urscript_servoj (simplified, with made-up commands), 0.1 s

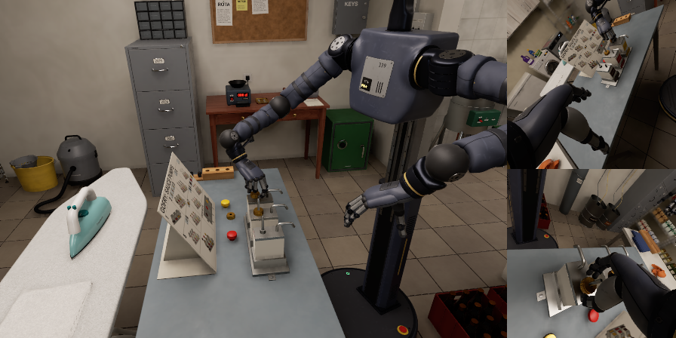R joints 41 25 -50 67 -97 85 87, 497 -135 156, 0 0 -100, -46 89 0, 39, tips 15 19 124, 24 74 126, 7 74 125, -10 40 66, -21 39 59. L joints 74 91 -91 109 114 -46 -51, 419 381 327, 0 0 -100, -57 82 0, 96, tips 15 12 123, 21 -106 124, 4 -106 125, -13 -107 122, -28 -104 102. Torso joints 935. Base. Camera 934 839 807, -36 -81 -46, -91 41 -2
right: servoj([0.7215, 0.4435, -0.8704, 1.1724, -1.6973, 1.4840, 1.5219])
right: rq_move(150)
right: set_thumb([0.015, 0.019, 0.124])
right: set_index([0.024, 0.074, 0.126])
right: set_middle([0.007, 0.074, 0.125])
right: set_ring([-0.010, 0.040, 0.066])
right: set_little([-0.021, 0.039, 0.059])
left: servoj([1.2875, 1.5833, -1.5871, 1.9084, 1.9817, -0.8061, -0.8888])
left: rq_move(0)
left: set_thumb([0.015, 0.012, 0.123])
left: set_index([0.021, -0.106, 0.124])
left: set_middle([0.004, -0.106, 0.125])
left: set_ring([-0.013, -0.107, 0.122])
left: set_little([-0.028, -0.104, 0.102])
set_torso([0.935])
set_base([0.000, 0.000, 0.0000])

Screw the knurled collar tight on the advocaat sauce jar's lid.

right: servoj([0.7210, 0.4428, -0.8700, 1.1729, -1.6985, 1.4817, 1.5255])
right: rq_move(165)
right: set_thumb([0.015, 0.023, 0.124])
right: set_index([0.023, 0.069, 0.126])
right: set_middle([0.007, 0.070, 0.125])
right: set_little([-0.021, 0.039, 0.058])
left: servoj([1.2874, 1.5827, -1.5873, 1.9064, 1.9834, -0.8063, -0.8908])
set_base([0.000, 0.000, -0.0001])
